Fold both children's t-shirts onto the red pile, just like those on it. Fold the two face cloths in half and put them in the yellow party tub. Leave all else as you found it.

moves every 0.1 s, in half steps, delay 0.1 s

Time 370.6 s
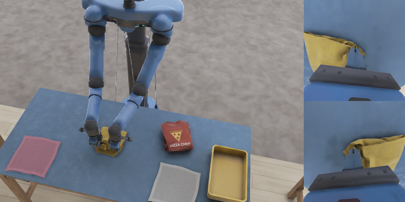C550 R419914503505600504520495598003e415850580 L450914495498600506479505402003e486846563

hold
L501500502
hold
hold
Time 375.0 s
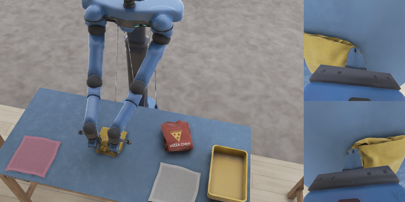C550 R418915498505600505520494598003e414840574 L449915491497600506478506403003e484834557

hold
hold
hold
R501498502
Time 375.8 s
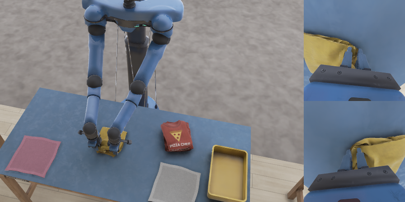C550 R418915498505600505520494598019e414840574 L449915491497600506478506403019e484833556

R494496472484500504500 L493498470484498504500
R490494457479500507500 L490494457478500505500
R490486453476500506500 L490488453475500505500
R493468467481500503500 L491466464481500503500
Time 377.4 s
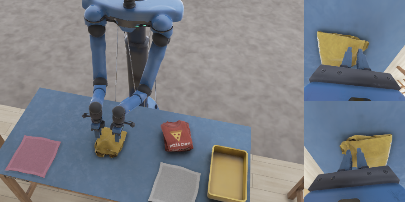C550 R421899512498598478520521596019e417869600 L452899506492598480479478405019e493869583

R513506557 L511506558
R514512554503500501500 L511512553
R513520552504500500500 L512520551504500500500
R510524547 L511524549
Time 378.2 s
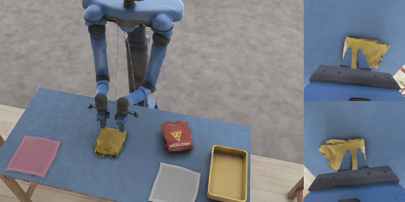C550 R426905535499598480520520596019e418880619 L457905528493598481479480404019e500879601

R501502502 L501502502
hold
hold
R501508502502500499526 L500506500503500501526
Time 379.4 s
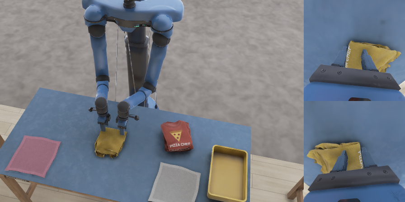C550 R427913536501599488520512597045e418880619 L458913529494599489479488403045e501879600

hold
hold
R500500500 L500502500
R500508500 L500510500
R500518500 L500516500
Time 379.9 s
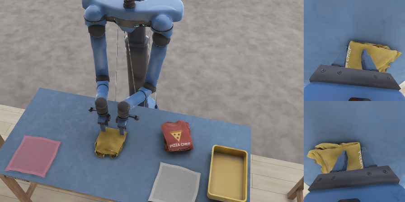C550 R427913536501599487520512597045e418880619 L458913529494599489479488403045e501879601

R500522500 L500520500
R499522498 L502520499
R499522498 L501520497
R500522500 L499520498
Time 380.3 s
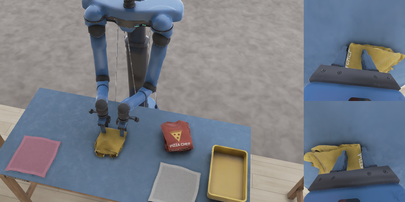C550 R427918536501599488520512597045e418880620 L458918529494599489479488403045e501880601

R500516500 L500514500
R500510500 L500508500
L500506500
hold
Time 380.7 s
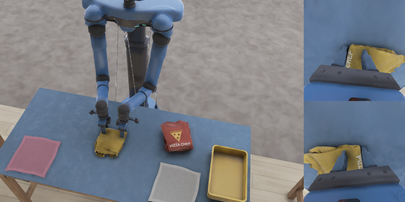C550 R427920536501599487520513597045e418881621 L458920529494599489479488403045e502880602

L500506500
hold
hold
L500506500
hold
L500506500
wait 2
R500506500502500499492 L500506500502500499492
hold
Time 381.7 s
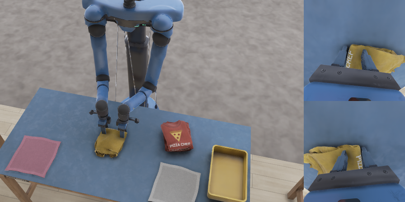C550 R427920536501599486520513597045e418881621 L458920529494599488479487403045e502880602

hold
hold
hold
R500508500503500501492 L501508502502500499492
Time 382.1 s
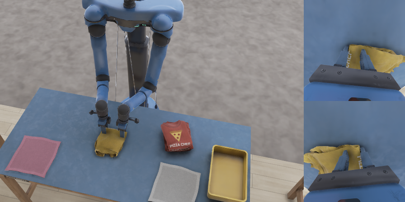C550 R427920536501599486520513597037e418881621 L457920529494599488479487403037e502880602

hold
R500508504503500501492 L502508504502500499492
hold
R499508503504498500492 L501508502504500498492
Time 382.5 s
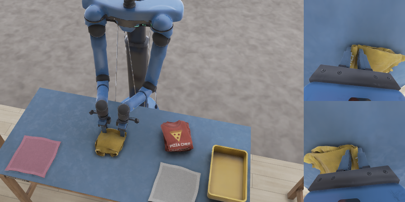C550 R427920536501599486520514597023e418881621 L457920529493599487479486403023e502880602

hold
R498508501502500499493 L501508502502500499492
hold
R501510502503500501495 L503510501504500498495
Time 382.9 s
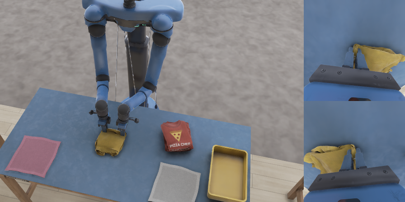C550 R427920536502599486520513597013e418881621 L457920529493599487479486403012e502880602

L503508501
R498508501503500501496
hold
L503508501502500499497
hold
R500508500503500501496 L503510501502500499497
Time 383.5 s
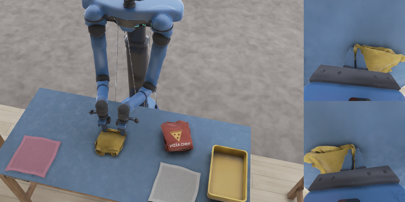C550 R427919536501599486520513597010e418881621 L457919529493599488479487403009e502880602

L503508501
L503508501502500499497
hold
hold
hold
R498508501
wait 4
R499496498498502501500 L502496499499500498500
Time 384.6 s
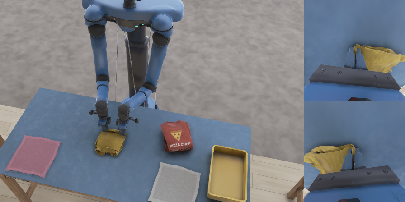C550 R427919536501599487520513597010e418881620 L457919529493599488479487403008e502880602

R497482495496502502500 L502482495495500498500
R496468489492500502497 L500468491493500499497
R495456487490500503497 L498456488491500500500
R496454484489502504497 L498452483489500501500
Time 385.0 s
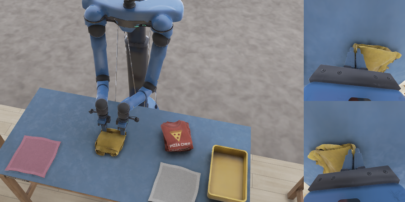C550 R426915534500599483520516597008e418881620 L457916528493599485479484404007e501880602

R496454480486500503500 L496454480488500502500
R494456476488500502500 L495458475486500503500
R492458473489502504497 L494458472486500503500
R492458473487500505500 L494458472488500502500
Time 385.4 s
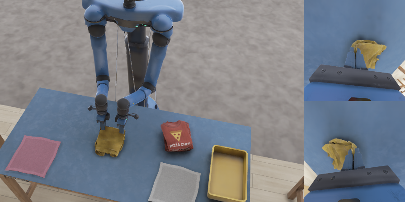C550 R425905530498597474520526595008e418880618 L456905523492597476479474406007e500879600

R495458473486500503500 L493458474488500502500
R495456478488500502500 L495456478488500502500
R494456481488500502500 L496456480488500502500
R495458482488500502500 L497458481489500504500
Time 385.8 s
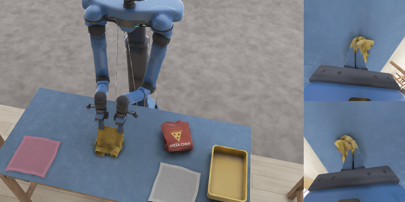C550 R424896524496594465519535592008e418878615 L455896517490594467480465408007e498878597

R496462484490500503500 L496462484490500503500
R498468488492500502500 L498470488492500502500
R498478492494500501500 L498480492494500501500
R498490496 L500488496
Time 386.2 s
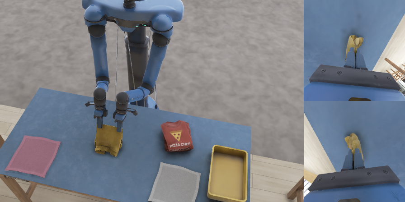C550 R423888521494591458519542589008e419877612 L454888514488591460480458411007e497876595

hold
R500500500
hold
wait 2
R500494500 L500494500
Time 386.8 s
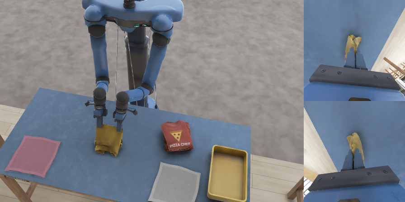C550 R423886520494590457519543588008e419877612 L454886513488590459481457412007e497876595

R500484500e501486502 L500484500e500486500
R500472500e500472504 L500472500e501472502
R499462503e501462502 L501462502e501462502
R499454503e502460499 L501454502e497460499
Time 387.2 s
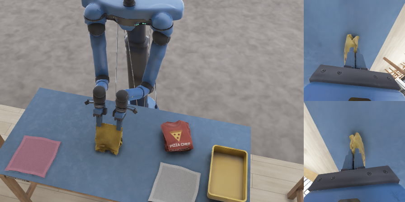C550 R423882520494590457519543588008e419873612 L454882513488590459481457412007e497873595

R500450500e501458497 L501450502e496458497
R500456500e502458499 L500456500e498458501
R500456500e500458500 L500458500e500458500
R500458500e500460500 L500458500e500460500
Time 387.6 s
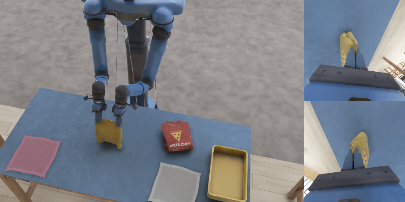C550 R423871520494590457519543588008e419864611 L454871513488590459481457412007e496863594

R500458500e500460500 L501458502e500460500
R501458502e501460502 L501458502e500460500
R501458502e501460502 L500460500e500460500
R498460501e501460502 L500460500e500460500
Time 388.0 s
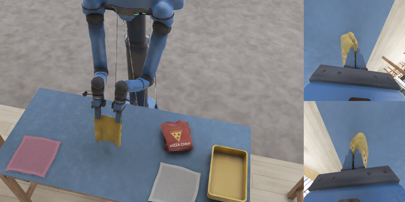C550 R423862520494590457519543588008e419855611 L454862513488590459481457412007e496854594

R498462501e499460503 L500462500e501460502
R500462500e501460502 L500460500e501460502
R500460500e501460502 L501458502e501460502
R500458500e500460500 L501458502e501460502
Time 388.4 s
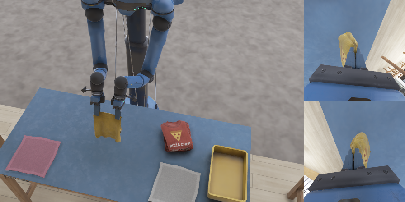C550 R423853520494590457519543588008e419846611 L454853513488590459481457412007e496845594

R500460500e501460502 L500462500e501460502
R500468500e501462506 L500470500e503462505
R500480500e499474507 L500480500e503472505
hold
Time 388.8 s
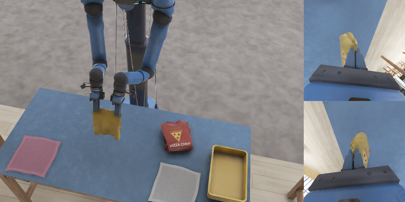C550 R423845520494590457519543588008e419837612 L454846513488590459481457412007e497836595

hold
hold
hold
hold
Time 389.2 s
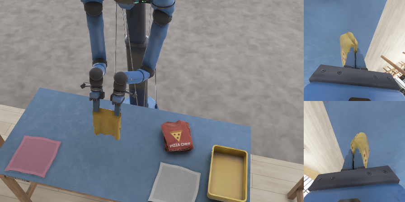C550 R423845520494590457519543588008e419835612 L454845513488590459481457412007e497835595

R499498503
hold
L501498502
R500498500
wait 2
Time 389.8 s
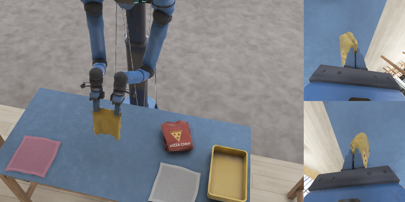C550 R423845520494590457519543588008e419836612 L454845513488590459481457412007e497835595

hold
hold
hold
R504498511497498504500 L503498514498496501500
R507496526497496504500 L508496532497494504500
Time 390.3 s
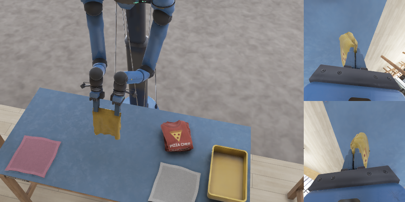C550 R423845520494590457518543588008e419835612 L454845514488590459481457412007e497835595

R511496537497494504500 L512496546496494505500
R513494545497492506500 L514494554496492505500
R514496547497492506500 L516496558498492505500
R513496545497492506500 L516496558497492506500
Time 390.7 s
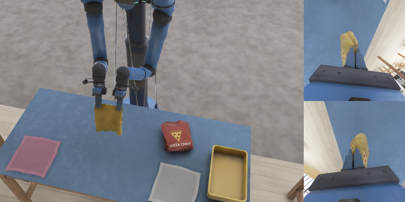C550 R425844529493589455512546588008e419838618 L457844524487589456488454412007e500839602

R515498544497490506500 L515496556497490506500
R513498545497490506500 L513496557498490505500
R513496545497492506500 L515496556497490506500
R513496545497492504500 L515498556497492506500
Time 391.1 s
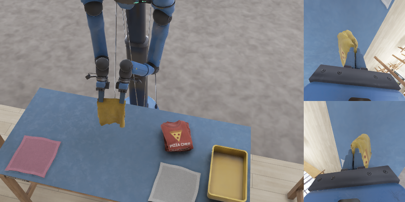C550 R428844539492587452504549587007e420842627 L460844537486587453496452412007e505843612

R513496545498492505500 L515496556497492506500
R513496545497492506500 L513496557497490506500
R515496544497490506500 L513496557498490505500
R515498544497490506500 L515496556498492505500
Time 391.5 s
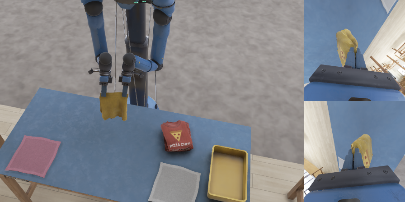C550 R432843549491586449496551586007e419844636 L463843549485585449505449414007e512845623

R514498542497492506500 L514498551497492506500
R511496537497492504500 L513498548497492504500
R509498529499494503500 L509496538499494503500
R506500519499496503500 L507498526499496503500
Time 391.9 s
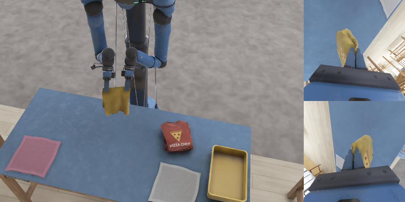C550 R434842558492584447489552585007e418845644 L466842561485583447511448415007e519846631

R500500509 L504500511
hold
hold
hold
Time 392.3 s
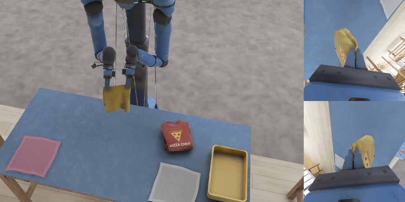C550 R435842560492584447488552584007e417845647 L466842563485583446513448416007e522846633

hold
hold
B499503500
B499509500
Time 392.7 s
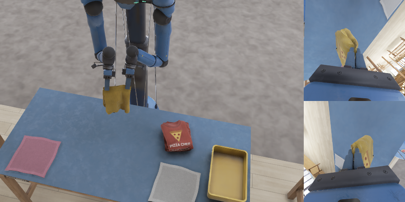C550 R435842560492584447488552585007e417845647 L466842563485583446513448416007e522846633

B498517500
B498523499
R509498500499500503500 B498530499
B497535499
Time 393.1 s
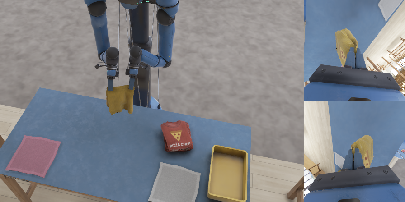C550 R442842559492584447488552585007e423845646 L474842562486583446512448416007e528846632

B496540499
R502500499 B496544499
B496548499
B496551499
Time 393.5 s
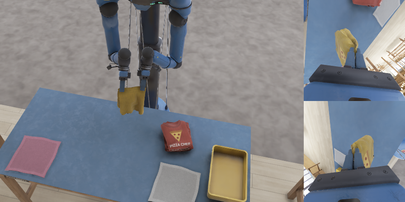C550 R461842557491584447488552584007e441845644 L492842560485583447512448416007e545846630

B496553499
B496554499
B495554498
B495553498
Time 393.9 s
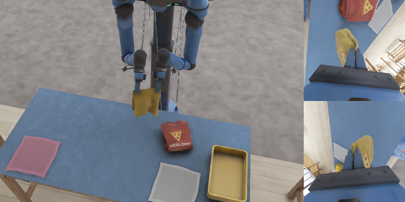C550 R485842554491584447488552585007e464845641 L516842557485583447512448415007e569846627

B496551499
B496549499
B496546499
B496542499
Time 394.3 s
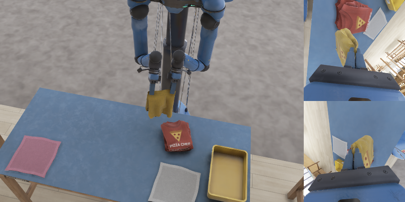C550 R507842551490584447489552585007e487845638 L538842554485583447512448415007e592846623

B497537499
B498531499
B498525500
B498519500
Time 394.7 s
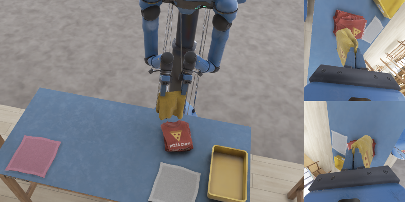C550 R523842549490584447489552585007e504845636 L554842551484583447512448415007e608846621

B499512500
B500505500
hold
hold
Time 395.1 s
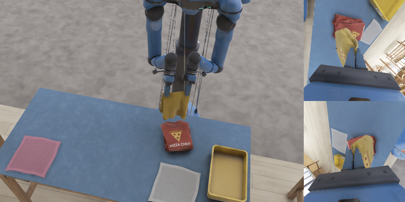C550 R527842548490584447489552585007e510845635 L559842551484583447512448415007e614846620

hold
hold
hold
hold
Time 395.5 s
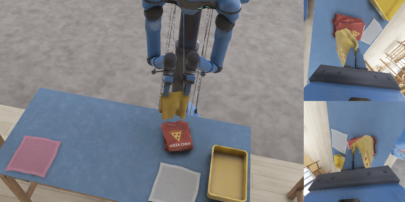C550 R526842548490584447489552585007e510845635 L558842551485583447511448415007e614846620

hold
hold
hold
hold
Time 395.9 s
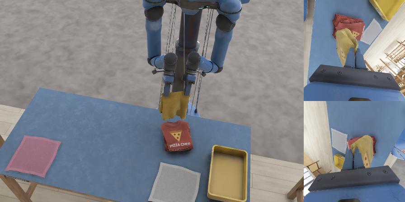C550 R526842548490584447489552585007e510845635 L558842551485583447512448415007e614846620

hold
hold
hold
hold
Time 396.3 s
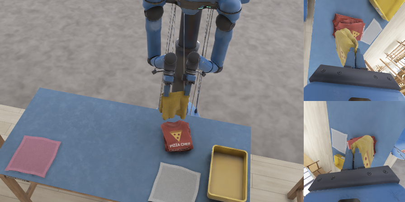C550 R526842548490584447489552585007e510845635 L558842551485583447512448415007e614846620

hold
hold
R501506506501498497500 L501506506501498497500
R502516512502496492500 L503514514503496494500
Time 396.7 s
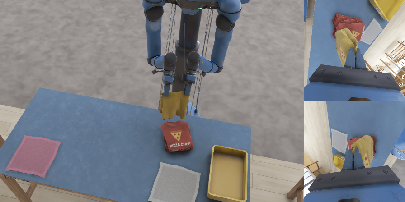C550 R526843548491584447489552585007e510845635 L558843551485583447512448415007e614846620

R500524513505494488500 L502522517505496488500
R500528512507494487500 L500528513507494487500
R499532503511496492500 L500532504510496492500
R500534496512498498500 L500532496512498498500
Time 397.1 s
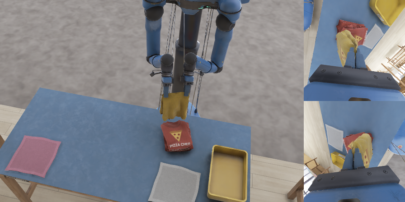C550 R527848551500587451490549587007e508846640 L558848554493586450511451413007e614846620

R502528487511498499500 L502528487513500500500
R503522480511500499500 L504524482511500499500
R502518474509500500500 L504520475509500500500
R502516470509500500500 L503516469509500500500
